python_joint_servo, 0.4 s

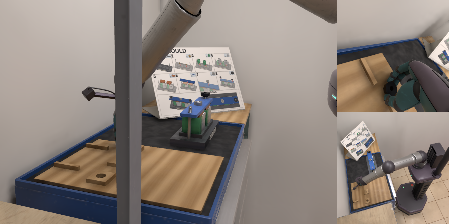R joints -18 73 -24 71 -28 27 95, 681 -51 25, 0 -1 -100, 53 -85 0, 25, tips 15 26 124, 24 65 125, 6 65 125, -10 40 63, -21 39 57. Torso joints 931. Base. Camera 253 762 357, 32 -91 -25, -94 -34 3
arm.servo_j([-0.315, 1.271, -0.414, 1.244, -0.487, 0.478, 1.659])
arm.gripper.move(0.025)
arm.move_thumb(0.015, 0.026, 0.124)
arm.move_index(0.024, 0.065, 0.125)
arm.move_middle(0.006, 0.065, 0.125)
arm.move_ring(-0.010, 0.040, 0.063)
arm.move_little(-0.021, 0.039, 0.057)
torso.move(0.931)
base.move(0.000, 0.000, 0.000)

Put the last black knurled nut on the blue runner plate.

arm.servo_j([-0.307, 1.155, -0.407, 1.331, -0.497, 0.468, 1.596])
arm.gripper.move(0.009)
arm.move_thumb(0.018, 0.058, 0.112)
arm.move_index(0.021, 0.048, 0.119)
arm.move_middle(0.006, 0.049, 0.118)
arm.move_ring(-0.010, 0.040, 0.058)
arm.move_little(-0.021, 0.040, 0.053)
